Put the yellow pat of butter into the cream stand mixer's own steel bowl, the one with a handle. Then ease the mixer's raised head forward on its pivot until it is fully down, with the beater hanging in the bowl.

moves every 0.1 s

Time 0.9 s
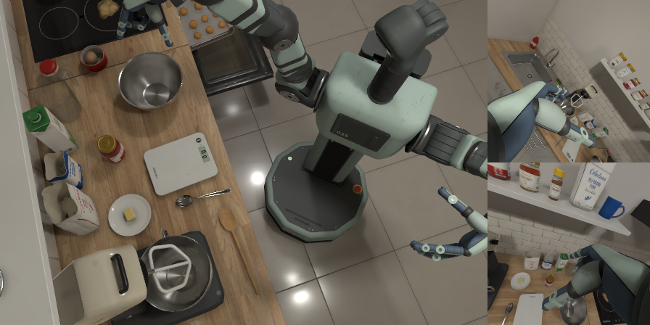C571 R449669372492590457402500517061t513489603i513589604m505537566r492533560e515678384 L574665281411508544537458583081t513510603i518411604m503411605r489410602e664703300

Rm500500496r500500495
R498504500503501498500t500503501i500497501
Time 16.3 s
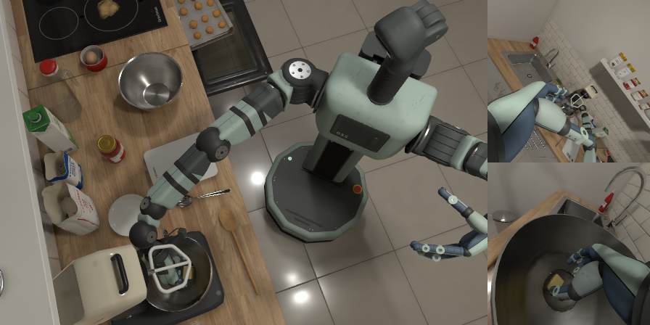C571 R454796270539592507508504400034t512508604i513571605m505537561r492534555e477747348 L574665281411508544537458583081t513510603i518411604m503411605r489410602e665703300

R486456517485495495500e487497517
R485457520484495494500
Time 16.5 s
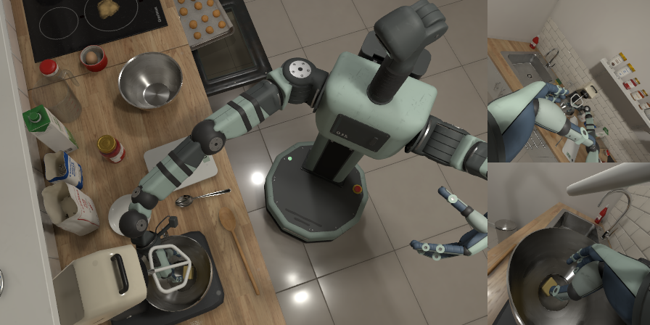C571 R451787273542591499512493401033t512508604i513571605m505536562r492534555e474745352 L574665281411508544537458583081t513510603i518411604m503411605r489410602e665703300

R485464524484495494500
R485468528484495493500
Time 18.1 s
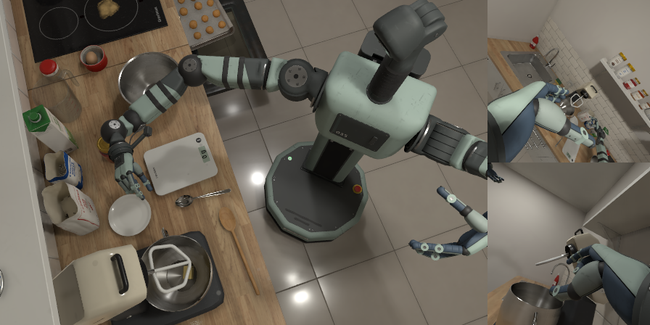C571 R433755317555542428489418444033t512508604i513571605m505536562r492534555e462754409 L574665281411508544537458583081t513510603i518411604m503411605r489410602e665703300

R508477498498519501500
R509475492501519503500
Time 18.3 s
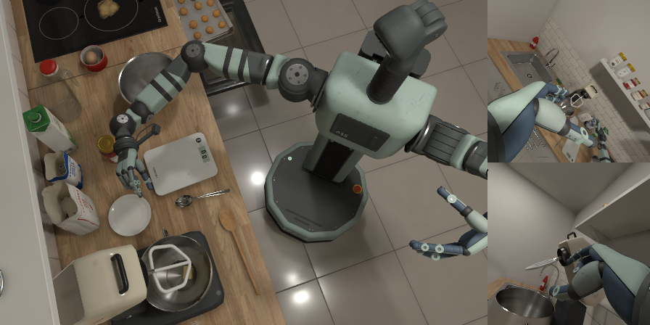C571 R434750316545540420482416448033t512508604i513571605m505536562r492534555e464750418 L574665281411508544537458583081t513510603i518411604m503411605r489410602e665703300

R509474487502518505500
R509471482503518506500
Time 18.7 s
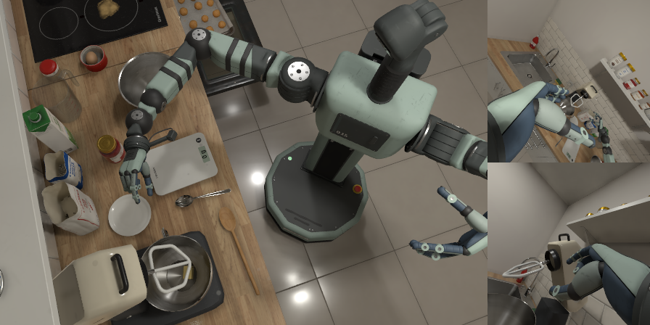C571 R437739309520546413475417450033t512508604i513571605m505536562r492534555e467748424 L574665281411508544537458583081t513510603i518411604m503411605r489410602e664703300

R509466473503518506500
R509465471501518505500
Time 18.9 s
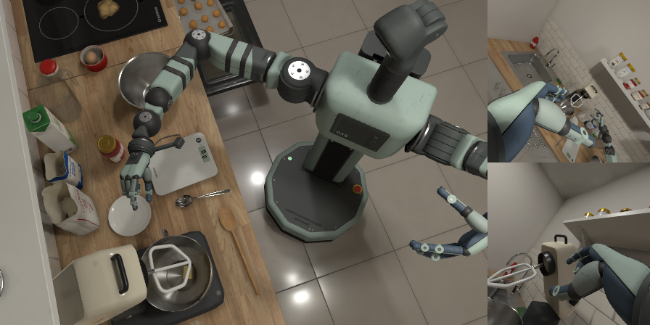C571 R438732303506548413472417452033t512508604i513571605m505536562r492534555e466747421 L574665281411508544537458583081t513510603i518411604m503411605r489410602e664703300

R509463468500518505500
R510462466499518505500
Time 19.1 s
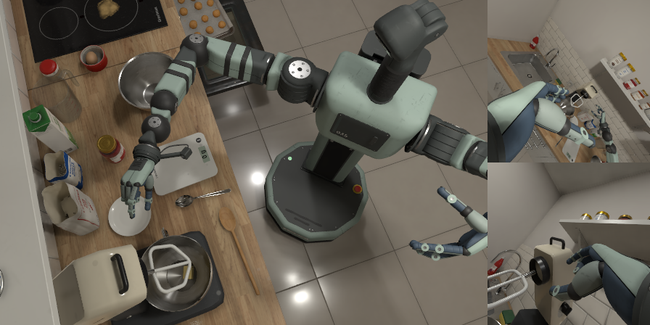C571 R439725297494548413469416456033t512508604i513571605m505536562r492534555e464746415 L574665281411508544537458583081t513510603i518411604m503411605r489410602e664703300

R510462465498518505500
R510462465497518504500
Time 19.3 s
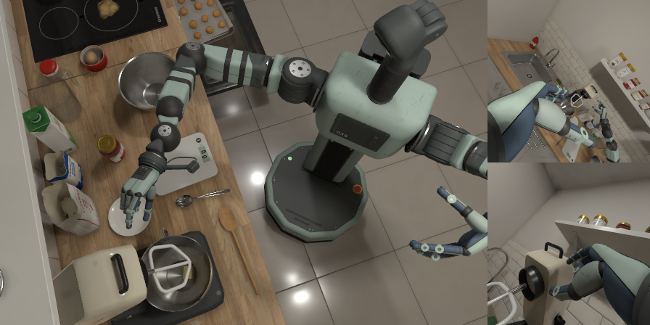C571 R440717289481547414467414461033t512508604i513571605m505536562r492534555e462743406 L574665281411508544537458583081t513510603i518411604m503411605r489410602e664703300

R510464467497517503500
R509466470497516503500e501486450
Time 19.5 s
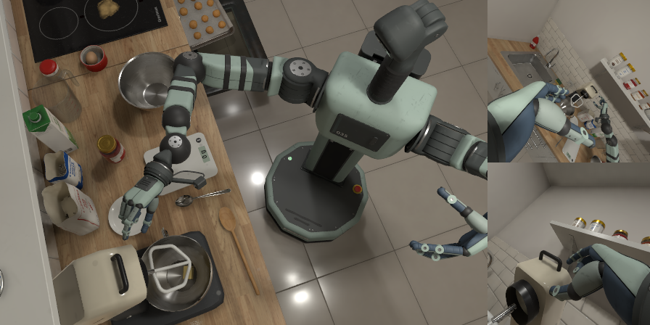C571 R442710282469545416464413467033t512508604i513571605m505536562r492534555e461739396 L574666281411508544537458583081t513510603i518411604m503411605r489410602e664703300

R508471474497515503500
R507477479497512502500
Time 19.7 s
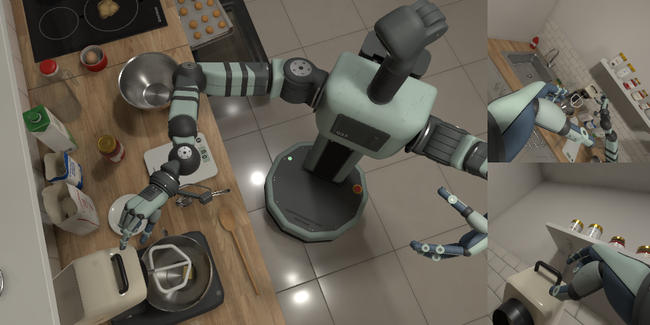C571 R443703276460542419463411472033t512508604i513571605m505536562r492534555e462737387 L574665281411508544537458583081t513510603i518411604m503411605r489410602e665703300

R505485488498507501500
hold
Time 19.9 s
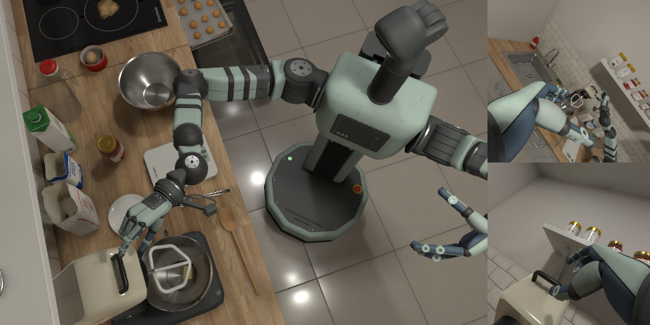C571 R444700273455541421462411476033t512508604i513571605m505536562r492534555e463735382 L574666281411508544537458583081t513510603i518411604m503411605r489410602e665703300

hold
hold
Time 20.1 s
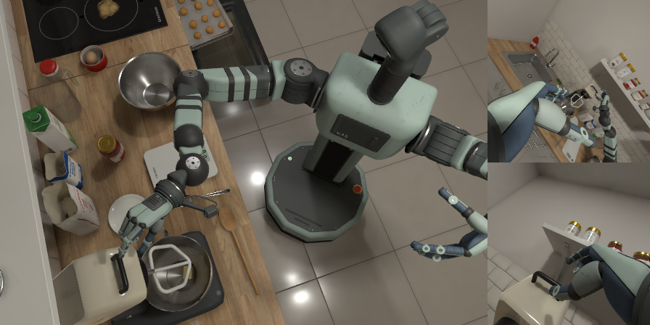C571 R444700273454541421462411476033t512508604i513571605m505536562r492534555e463735382 L574665281411508544537458583081t513510603i518411604m503411605r489410602e665703300

R501499502
R501500500500501500500t500502500i499497500
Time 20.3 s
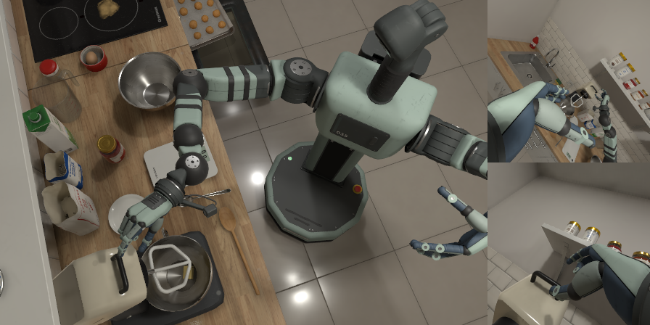C571 R444700273454541421462411476033t512508604i513571605m505536562r492534555e463735382 L574665281411508544537458583081t513510603i518411604m503411605r489410602e665703300

R501501496501504499500t500505500i499494500
R499502493503507498500
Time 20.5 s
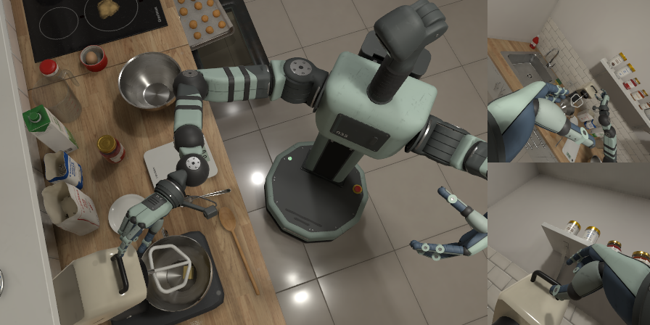C571 R443700273453541422461411477030t512510604i512568605m505536562r492534555e463734380 L574665281411508544537458583081t513510603i518411604m503411605r489410602e665703300

R498503491504510497500t500504500i500495500
R497504490504512497500t500504500i501495500
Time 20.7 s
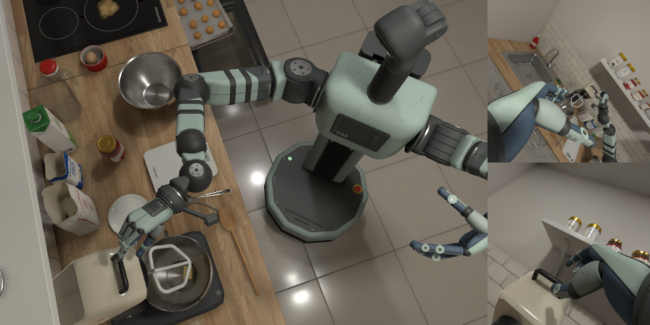C571 R442701271449545427457413477026t513512604i512565605m505536562r492534555e465733376 L574665281411508544537458583081t513510603i518411604m503411605r489410602e665703300

R498505490504512497500t500504500
R497505491504510497500t500504500i500496500
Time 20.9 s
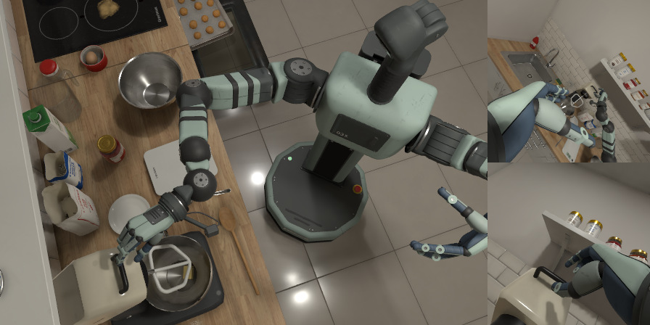C571 R442702268443548433453414479022t513515604i513562605m505536562r492534555e466731371 L574666281411508544537458583081t513510603i518411604m503411605r489410602e665703300

R494506491503507498500t500504500i500497500
R492508490502505499500t500504500i500496500
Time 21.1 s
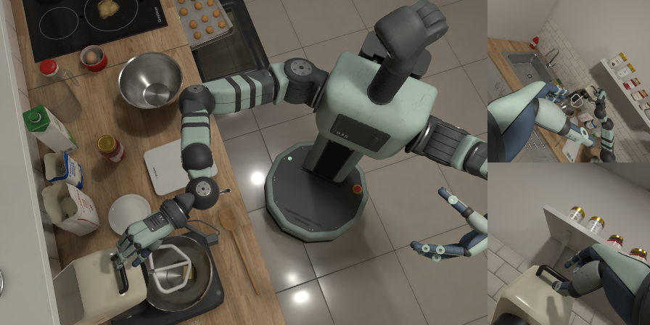C571 R440703266441550437451416479019t513517605i513560605m505536562r492534555e468730368 L574666281411508544537458583081t513510603i518411604m503411605r489410602e665703300

R491508492t500504500
R493505494t500504500i500497500
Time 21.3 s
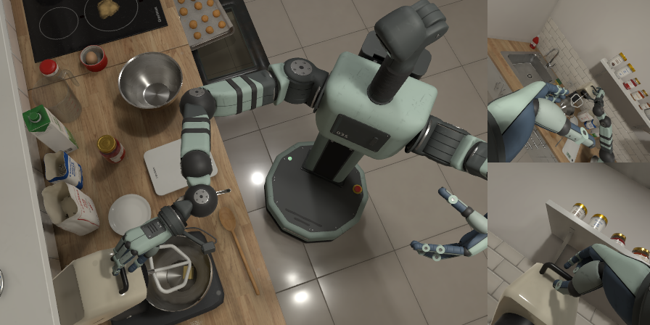C571 R438705264440551439450416480015t513519605i513558605m505536562r492534555e469730366 L574665281411508544537458583081t513510603i518411604m503411605r489410602e665703300

R496502498t500504500i500497500
R500500500500500500500t500505500i500497500
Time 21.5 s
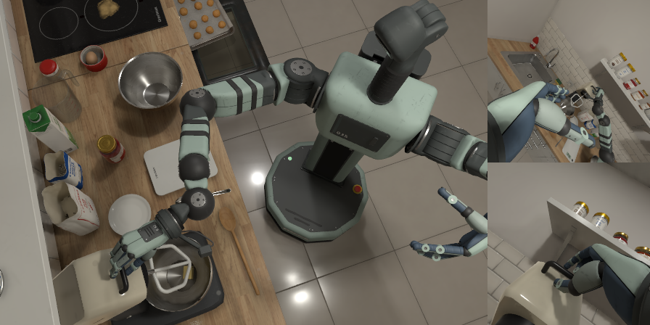C571 R437706263440551439450416480012t513521605i513556605m505536562r492534555e469730365 L574666281411508544537458583081t513510603i518411604m503411605r489410602e665703300

Rt500505500i500496500
Rt500504500
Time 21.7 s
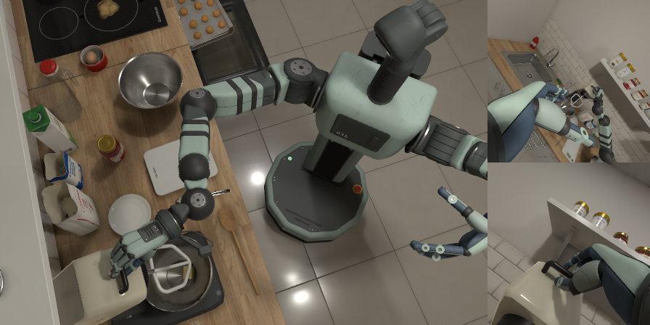C571 R437706263440551439450416479008t513525605i513554605m505536562r492534555e469730365 L574665281411508544537458583081t513510603i518411604m503411605r489410602e665703300

Rt500505500i500496500
R501500502t500505500i500496500
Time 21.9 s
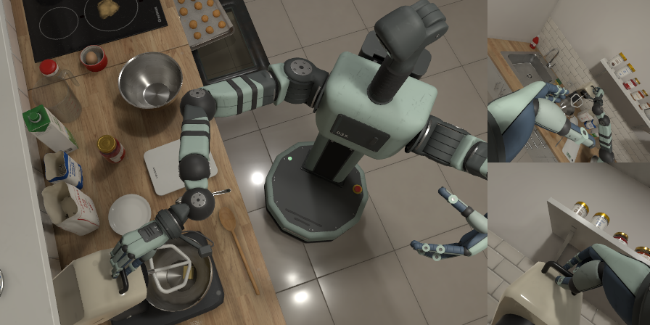C571 R437706263440551439450416480005t513527605i513552605m505536562r492534555e469730365 L574665281411508544537458583081t513510603i518411604m503411605r489410602e665703300

R504502503t499505500i500496500
R509505504500501499500t500505500i501496500
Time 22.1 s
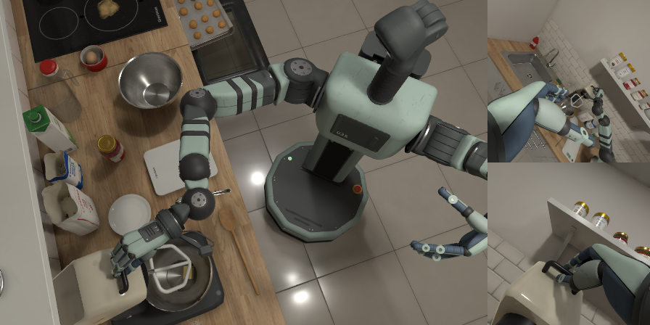C571 R438707263440551439450416480000t513530605i513550605m505536562r492534555e469730365 L574665281411508544537458583081t513510603i518411604m503411605r489410602e665703300

R514508506501502499500t500505500i500499500
R518511507t500505500i500498499
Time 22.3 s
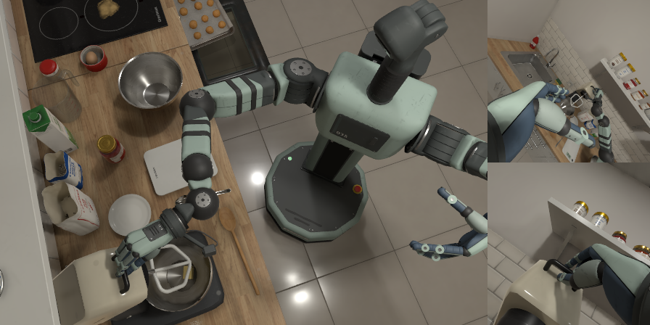C571 R440708264439552440449417480000t513533605i513556607m505536562r492534555e469731365 L574665281411508544537458583081t513510603i518411604m503411605r489410602e665703300

R522514508501501500500t500503499i501490498
R525518510501501499500t501509496i503479495m500500498r500500499
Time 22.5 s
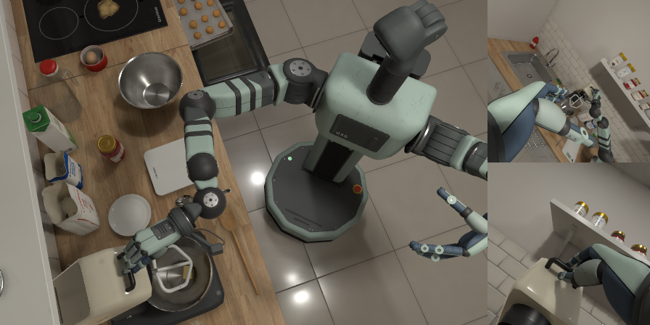C571 R443711265439552440448417480000t513536605i512558607m505536562r492534555e468733365 L574666281411508544537458583081t513510603i518411604m503411605r489410602e665703300

R527521510502501499500t502516492i505471490m500500497r500500497e499520494
R526523510t503521489i506471487e498523493
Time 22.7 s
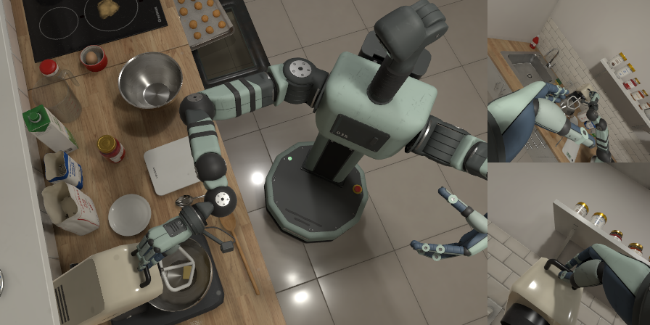C571 R449715267439553441448417480000t513536604i513551606m505536561r492534554e468737365 L575665281411508544537458583081t513510603i518411604m503411605r489410602e665703300

R523523509501502500500t503522488i505474488m500500497
R523524509501502499500t503523488r500500498
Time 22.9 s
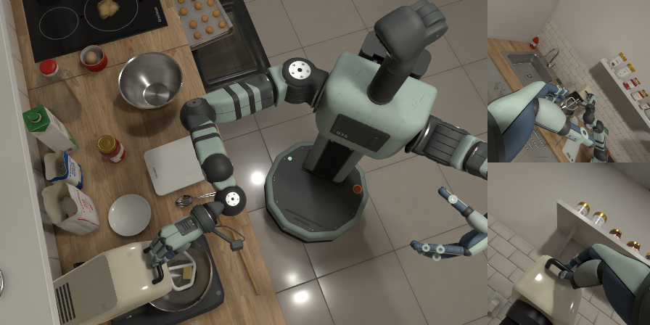C571 R453720269438554442447417480000t513537603i513549605m506536559r492534552e468741364 L574665281411508544537458583081t513510603i518411604m503411605r489410602e665703300

R523524509m500500497r500500498
R523524509501500499500t502520489r500500498
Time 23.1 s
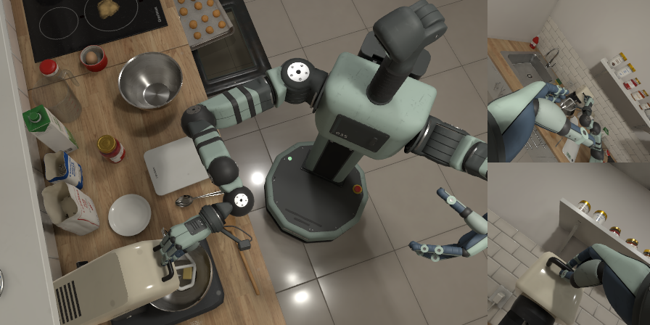C571 R457726270438555443446418480000t513539603i513548605m506536558r492534551e468747362 L574666281411508544537458583081t513510603i518411604m503411605r489410602e665703300

R522525509501500499500
R521526508501500498500m500500497r500500498
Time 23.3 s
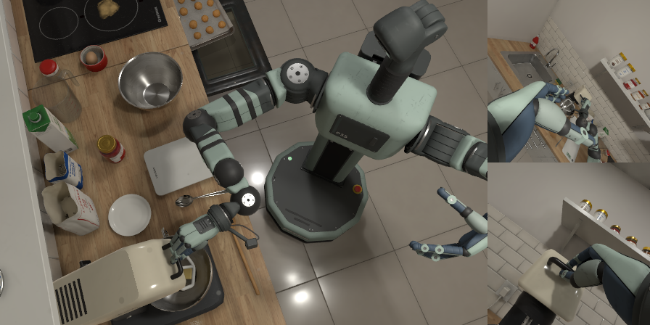C571 R461731272439555444446419479000t513539602i513548605m506536556r492534550e468752361 L574666281411508544537458583081t513510603i518411604m503411605r489410602e665703300

R519527508501500498500
R518527508502500498500
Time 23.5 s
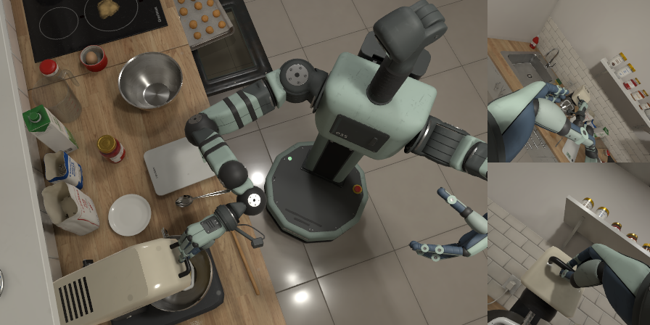C571 R465738273440557444444420478000t513540602i514548605m506537554r492534549e469757361 L574666281411508544537458583081t513510603i518411604m503411605r489410602e665703300

R517527507502500498500t503519490m500501498r500501499
R515527506502500497500
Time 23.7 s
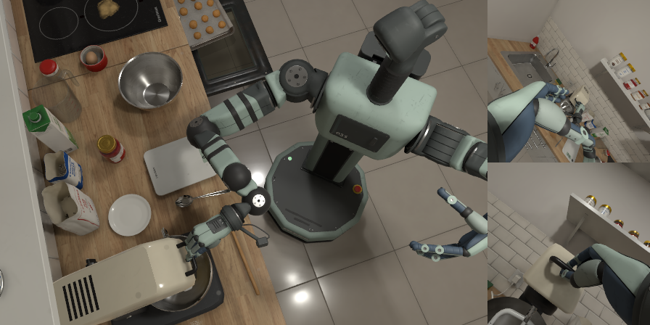C571 R467744274440559445443421477000t513540602i514548605m506537554r492534548e470761361 L574666281411508544537458583081t513510603i518411604m503411605r489410602e665703300

R513526506502500497500
R512525505502500497500e500508504
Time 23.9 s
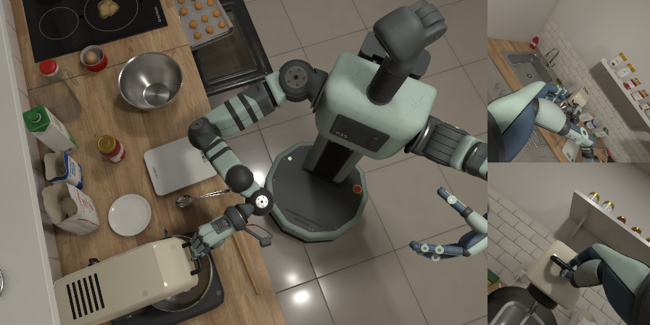C571 R469750275442561446441423476000t513540602i514547605m506538553r492535548e470765362 L574666281411508544537458583081t513510603i518411604m503411605r489410602e665703300

R510522504502500497500r500501499
R508519504
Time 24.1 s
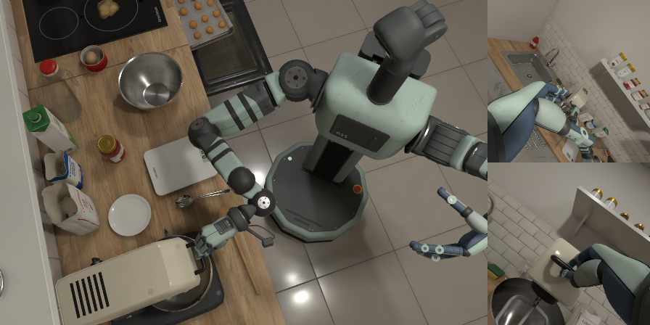C571 R471755275443563447439424475000t513540602i514547605m506538553r492535548e470766363 L574665281411508544537458583081t513510603i518411604m503411605r489410602e665703300

R507515503501499499500
R506512503
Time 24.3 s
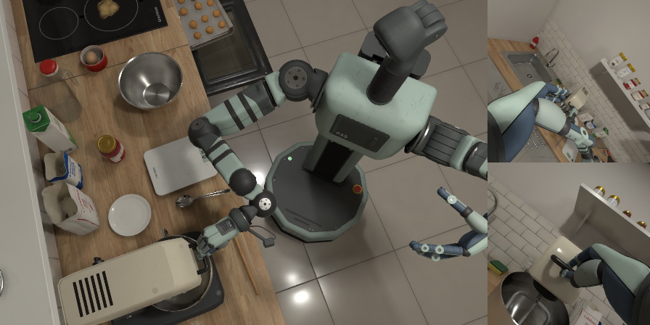C571 R472759275444564448439425474000t513540602i514547605m506538553r492535547e470767364 L574666281411508544537458583081t513510603i518411604m503411605r489410602e665703300

R506509503500500499500
R505510502
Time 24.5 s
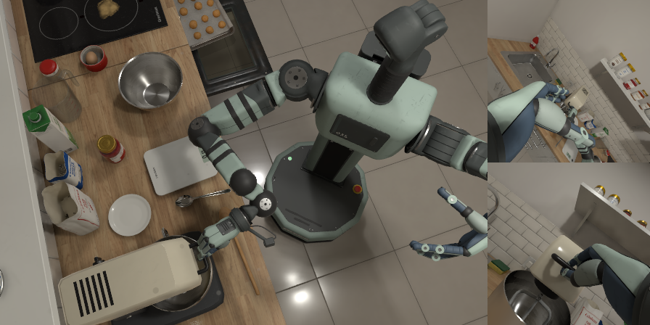C571 R472760276444564447438425475000t514543601i514549605m506538553r492535547e470767364 L574665281411508544537458583081t513510603i518411604m503411605r489410602e665703300

R505508502t502514492i505475488r499501500
hold
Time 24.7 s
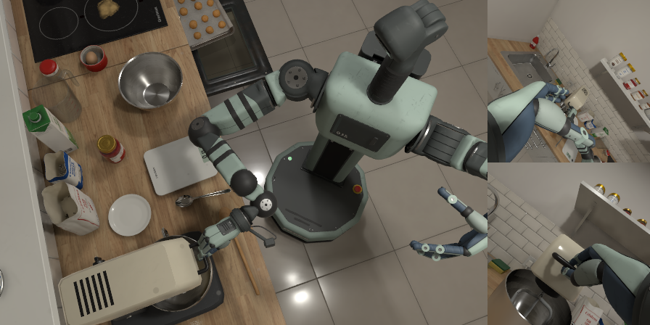C571 R472761276444564447438426475000t514544601i513551606m506538553r492536547e470767364 L574665281411508544537458583081t513510603i518411604m503411605r489410602e665703300

hold
hold
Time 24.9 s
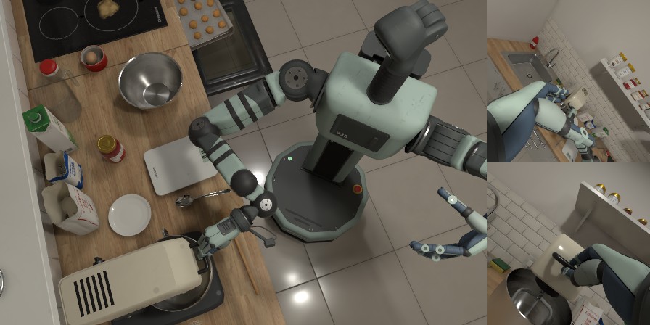C571 R472761276444564448438426475000t514544601i513551605m506538553r491536547e470767364 L574666281411508544537458583081t513510603i518411604m503411605r489410602e665703300

R504506501
R504508502
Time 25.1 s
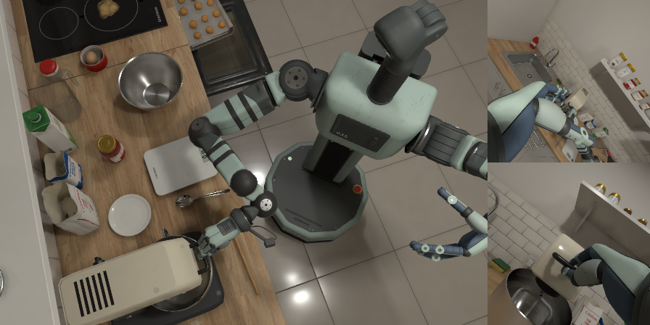C571 R472761276444564448438426475000t514544601i513551605m506538553r491536547e470767364 L574666281411508544537458583081t513510603i518411604m503411605r489410602e665703300

R505508502
R504509501t501512493
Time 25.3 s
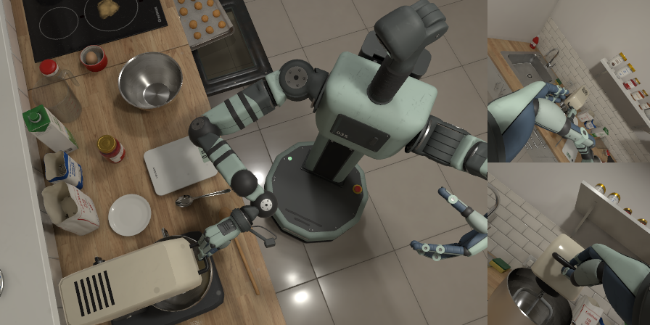C571 R472762276444564448438426475000t514544600i513551605m506538553r491537547e470767364 L574666281411508544537458583081t513510603i518411604m503411605r489410602e665703300

Ri505473488
hold
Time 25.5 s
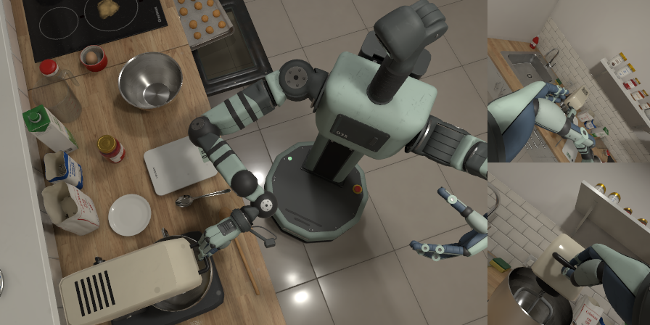C571 R472762276444564448438426475000t514544600i513551605m506538553r491537547e470767364 L574666281411508544537458583081t513510603i518411604m503411605r489410602e665703300

hold
hold
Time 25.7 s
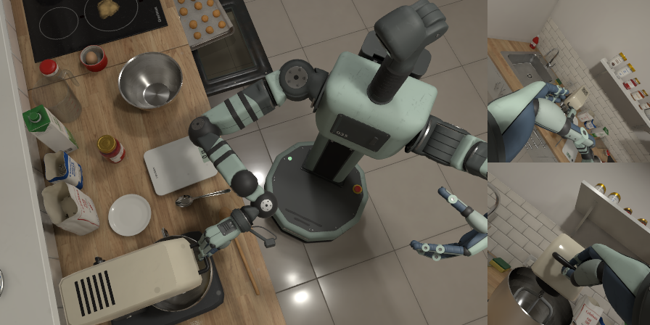C571 R472762276444564448438426475000t514544600i513551606m506538553r491537547e470767364 L574665281411508544537458583081t513510603i518411604m503411605r489410602e665703300

R504504502t501506497i502485495
R504503502t499500500i500499500
